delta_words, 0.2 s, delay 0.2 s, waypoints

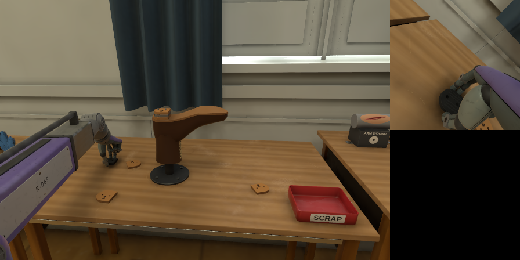R -363 493 959, 0 100 0, 11 0 99, 45, tips 15 18 122, 24 78 123, 7 78 123, -8 29 64, -18 31 56. Camera 513, -1 36 93, 100 2 0

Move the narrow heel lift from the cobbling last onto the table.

R right 20 up 77 near 7 cw 1 open 21t500488500i500512500m500511500r500501507l501501508
